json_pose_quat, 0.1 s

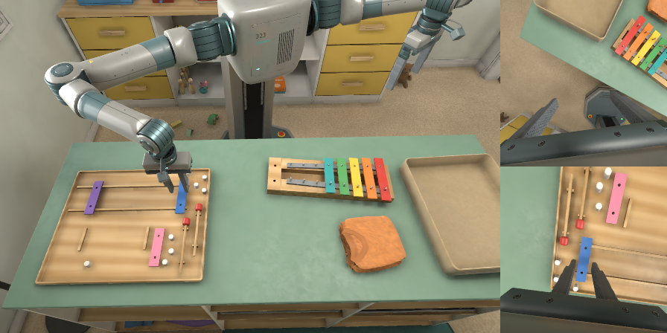R 424 -484 848, 0 1 -100, -38 -92 -1, 38. L 431 332 1027, 1 0 -100, 24 -97 0, 128. Base. Camera 960 -454 1658, -53 22 -82, 40 92 -1
{"right": {"position": [0.424, -0.484, 0.848], "rotation": [0.003, -0.981, 0.194, 0.000], "gripper": 0.038}, "left": {"position": [0.431, 0.332, 1.027], "rotation": [0.000, 0.993, 0.121, 0.003], "gripper": 0.128}, "base": [0.000, 0.000, 0.000]}

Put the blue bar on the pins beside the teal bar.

{"right": {"position": [0.424, -0.486, 0.838], "rotation": [0.000, -0.981, 0.195, -0.001]}, "left": {"position": [0.431, 0.332, 1.026]}}
